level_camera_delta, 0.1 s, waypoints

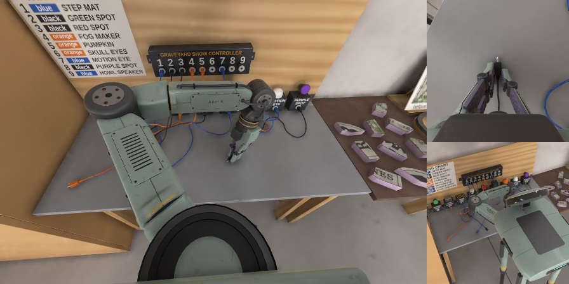R 77 519 342, -21 96 -17, -64 0 77, 13. Base. Head -4 52. Camera 543, 0 79 61, 100 0 0

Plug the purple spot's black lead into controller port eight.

R500502500500500500487 B500500500 E505498
